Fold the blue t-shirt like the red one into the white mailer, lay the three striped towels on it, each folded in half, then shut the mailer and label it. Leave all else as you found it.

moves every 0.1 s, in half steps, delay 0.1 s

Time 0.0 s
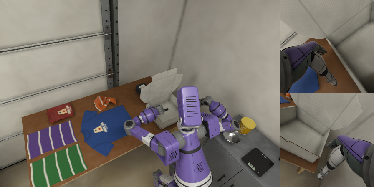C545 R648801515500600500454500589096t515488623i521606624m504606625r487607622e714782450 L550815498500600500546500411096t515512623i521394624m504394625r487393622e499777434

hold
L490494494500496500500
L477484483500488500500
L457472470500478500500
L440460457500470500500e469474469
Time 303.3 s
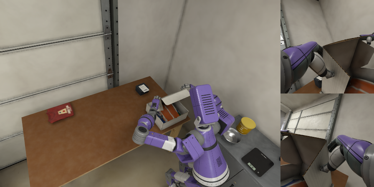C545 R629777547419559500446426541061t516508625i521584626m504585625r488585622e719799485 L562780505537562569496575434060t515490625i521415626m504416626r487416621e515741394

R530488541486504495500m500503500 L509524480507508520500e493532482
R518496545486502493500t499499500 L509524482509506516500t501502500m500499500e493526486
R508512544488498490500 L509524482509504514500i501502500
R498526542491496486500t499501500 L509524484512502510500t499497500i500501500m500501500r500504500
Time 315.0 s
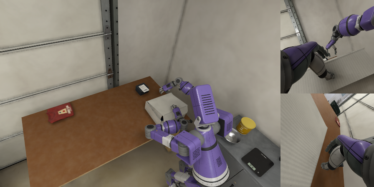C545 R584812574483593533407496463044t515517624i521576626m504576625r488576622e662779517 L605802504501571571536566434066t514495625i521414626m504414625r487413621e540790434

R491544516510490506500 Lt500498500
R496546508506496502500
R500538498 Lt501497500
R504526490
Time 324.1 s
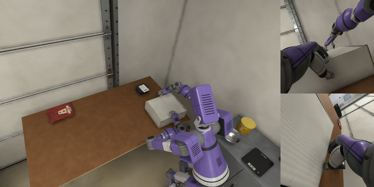C545 R584822575478591537409495458044t515517625i521576625m504576625r488576622e662784515 L606823502501571571536566434064t515493624i521414626m504414625r488413622e545808420

L500506500r500501500
L500504500
hold
Ri500500501
Lr500502499
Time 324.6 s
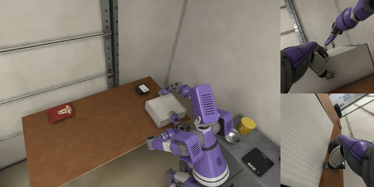C545 R584822575478591537409495458044t515517625i521576626m504576625r488576622e662784515 L606824502501571571536566434064t515493624i521414626m504414625r488413622e545809420

R500498500 L500500500i500499500r500500499
R498482502i499499500 L498486498500502500500t500499500i500500499r500502500e492490506
R498462502t500501500r500499500 L492470492502504500500t500498500i500502500r500501500e482482503
R500442494496502498500t500502500i500498500m500499500 L475452485506508502500t500496500i500501500m500501500
R505438482490504496500m500498500r500498500 L455446480508512506500t500489500i500505500m500503500r500501500
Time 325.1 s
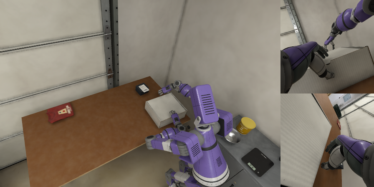C545 R584816574479591536409495459043t515518625i521575626m504576625r488576622e662782516 L604818501503570572533567434062t515491624i521415625m504414625r488414621e541805420

R507438470488506496500t500505499i500497499m500499500 L433446477510516508500t500499500i500501500m500501500r500503500
R510446460486508493500t500502500i500499500m500498501r500498500e524480509 L421452477510518508500t501490500i500507500m500504500r500505500
R510452456484508493500t500503499i500497499m500499500 L417458479510518508500t500501500i500502500m500502500r500502500
R512454454484508493500t499500500i500499500m500498500 L413462480510518508500t500497500i500502500m500501500r500504500
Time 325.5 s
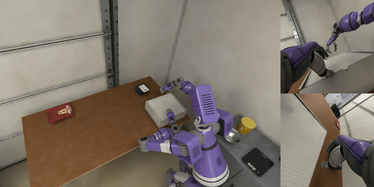C545 R586804567485595528407496464037t515521624i521573625m504574626r488574622e666777517 L589808496507565576521573435049t516483625i521420625m504418625r488418621e525792405

R512466452484508493500t499500500 L409476482510516506500t500488498i500507499m500505499
R512470448486506495500t500499500i500501500r500499500 L404484486510516506500t500499500i500503500m500505500r500504500
R514474449488506496500t501504500i500498500m500499500 L402492488510514506500t500496500i500504500m500503500
R514476447488506496500t500501500i500499500m500499500r500499500 L400494488510514506500t500505501i500499501m500501501r500502500
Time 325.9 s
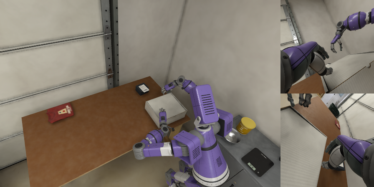C545 R589797556489597520405496469036t515522624i521572625m504573625r488573622e671777518 L570803493513560579510579439042t515480624i521424625m504422625r488421621e517781385

R514478449488506494500t500504500i500498500 L400494488508514506500m500502500r500502500
R514478449488504494500t500499500m500499500r500499500 L402494488508514506500t500501500i500501500m500503500r500502500e501476436
R514478453490504496500t500503500i500499500 L408496488508514506500m500503500r500502500e504484452
R512480456490504498500t500499500i500501500 L416496489508512506500m500501500r499500500e501482468
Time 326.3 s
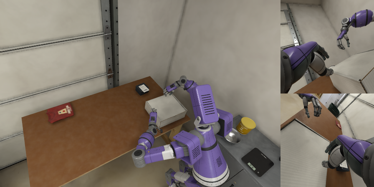C545 R592793545494599513404498473032t515524624i521570625m504571625r488572622e675777517 L550802491518556581500582443042t515481625i521425626m504424625r488424621e517776371

R512480454488506496500t500502500i500499500r500499500 L414496488506512506500t500498500i500502500r500503500e497470484
R514478451488506496500t500499500i500501500 L408494488508512506500t500494499i500504499m500501499r500504500e492460498
R514476449488504496500t500502500i500499500r500498500 L404494488508514504500t500498500i500503500m500503500r500502500
R514478449488504496500t500506499i500497500m500498500 L402494486508516504500t500494499i500504500r500502500
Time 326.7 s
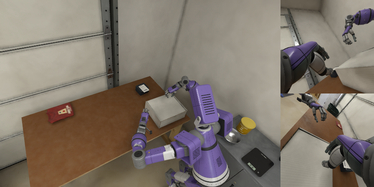C545 R595788535497600506403498477031t515525624i521571625m504571625r488571622e678776517 L531801488522552582491585448035t515477624i521428625m504426625r488427621e516769369

R512480456490506496500t500501500i500499500m500499500 L418496489506514504500t500489498i500506499m500504500
R509484466492504496500t500506499i500497500m500498500 L438496491504510504500t499500500i500501500m500501500
R505490478t500496501i500501500 L462498494502506504500t500504501i500498500m500501500r500501500
hold
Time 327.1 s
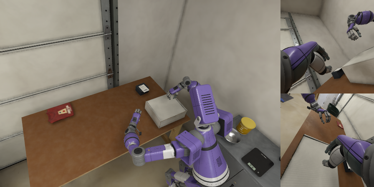C545 R597785527500600500402500480025t515529624i521568625m504569625r488570622e680775517 L518800486527550582485586452030t515474624i521430625m504428625r488428621e515766372

R500498498 L498500500
Rt500498500 Lt500501500
R500500500
hold
B501500499
B508501492
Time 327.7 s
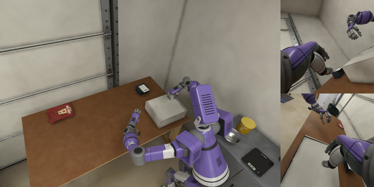C545 R597785527500600500402500479030t515524624i521569625m504569625r488570622e680775517 L517800486527551582484586452034t515478624i521429625m504429625r488428621e515766373

B521504481
B536506467
B548507456
B557507448
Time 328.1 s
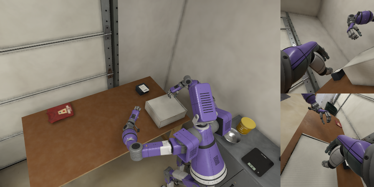C545 R598784536500600501401500486030t515524624i521569625m504569625r488570622e680775523 L516800501532550580481586453034t515478624i521429625m504429625r488428621e504766393

B561508443
B563508441
B562508442
B555507449
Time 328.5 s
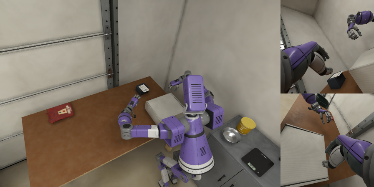C545 R604785561500600500400500503030t515524624i521569625m504569625r488570622e683775534 L517800540545550574474586457034t515478624i521429625m504429625r488428621e488766435

B546506458
B534504469
B520503481
hold
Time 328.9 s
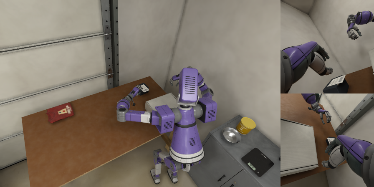C545 R610785579500600500401500514030t515524624i521569625m504569625r488570622e686775541 L522800567553551568469586460034t515478624i521429625m504429625r488428621e481766461

hold
hold
hold
hold
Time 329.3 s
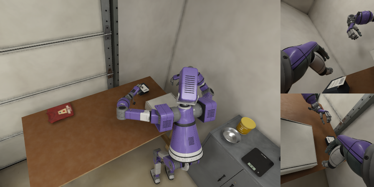C545 R611785578500600500401500514030t515524624i521569625m504569625r488570622e686775541 L523800567553550568469586460034t515478624i521429625m504429625r488428621e481766461

hold
hold
L504510506
L505524514
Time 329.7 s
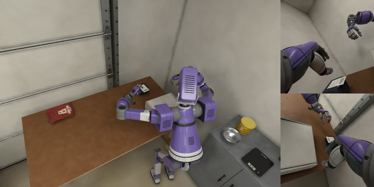C545 R611785578500600500401500514030t515524624i521569625m504569625r488570622e686775541 L523800567553550568469586460034t515478624i521429625m504429625r488428621e481767462

L507540524
L511548530
L513552533
L513554533500498500500
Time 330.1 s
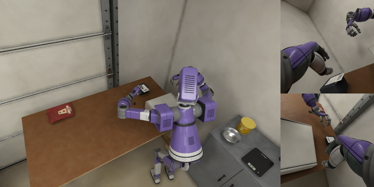C545 R611785578500600500401500514030t515524624i521569625m504569625r488570622e686775541 L524808573554550568469586460034t515478624i521429625m504429625r488428621e484772470

L511554532
L511554530
L513556529i500501500m500501500
L513556525t500499500r500501500
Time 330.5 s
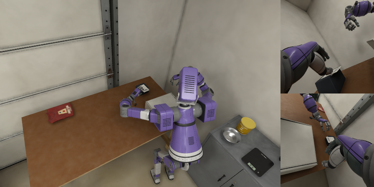C545 R611785578500600500401500514030t515524624i521569625m504569625r488570622e686775541 L527820579553550568469586460034t515478624i521429625m504429625r488428621e490780478

L511546518t500496499i500502500
L507534512t500499500i500501500
L506518506
L502506502
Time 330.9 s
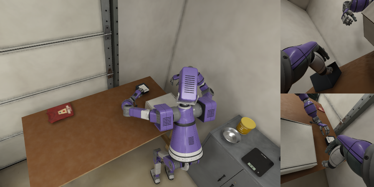C545 R611785578500600500401500514030t515524624i521569625m504569625r488570622e686775541 L529828583553550568469586460031t515476624i521430625m504429625r488429621e494785483

Le500496504
hold
L500500500502500500500
L500500500
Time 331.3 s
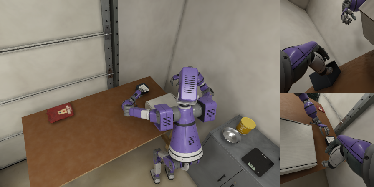C545 R611785578500600500401500514030t515524624i521569625m504569625r488570622e686775541 L529829583553550568469586460032t515476624i521430625m504429625r488429621e494785483

hold
hold
hold
L504500506t500498500r500501500
L508500510t500493499i500503500m500502500r500503500
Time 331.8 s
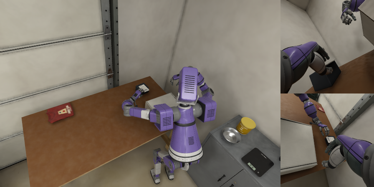C545 R611785578500600500401500514030t515524624i521569625m504569625r488570622e686775541 L529829583553550569469587461032t515476624i521430625m504429625r488429621e494785483

L513498519t500499500i500499500m500500501
L517498523t500496499i500502500m500502500r500504500
L521498525t500500501m500502500r500501500
L519500523498498500500t500499500i500501500m500501499r500503500
